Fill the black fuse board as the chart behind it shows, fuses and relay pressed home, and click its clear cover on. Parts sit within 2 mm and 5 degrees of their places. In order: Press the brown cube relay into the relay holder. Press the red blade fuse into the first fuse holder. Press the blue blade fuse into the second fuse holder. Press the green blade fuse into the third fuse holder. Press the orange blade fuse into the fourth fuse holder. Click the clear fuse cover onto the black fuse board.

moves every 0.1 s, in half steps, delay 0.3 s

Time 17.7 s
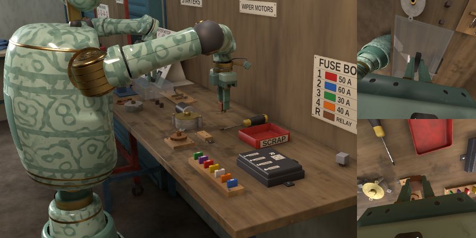C519 R531619627500600499539499408027e516548558 L466611701500600500592500539011e399558728

B505439501
B506436501
B506436500
B505437500
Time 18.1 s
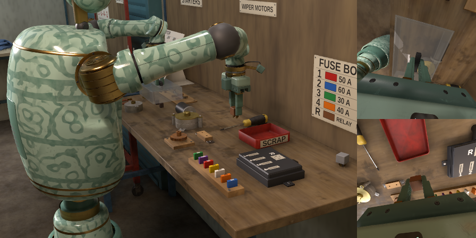C519 R541619609500600500539500408027e525548540 L475611683500600500592500539011e408558710

B505440500
B505446500
B504454500
B503463500
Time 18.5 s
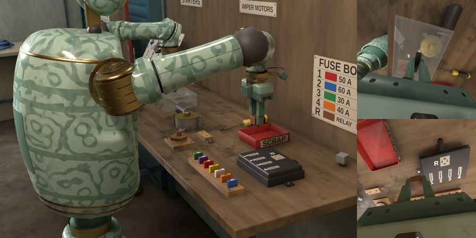C519 R554619584500600500539500408027e538548515 L489610658500600500592500539011e421558685

B502474500
B501486500
hold
hold
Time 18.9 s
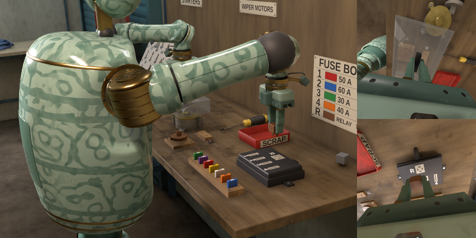C519 R564619565500600500539500408027e548548496 L498610639500600500592500539011e431558666

hold
hold
hold
hold
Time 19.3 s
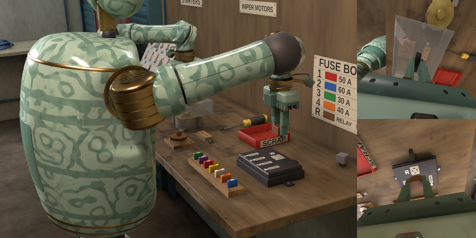C519 R565619563500600500539500408027e550548493 L500610636500600500592500539011e432558663

hold
hold
hold
R497526503
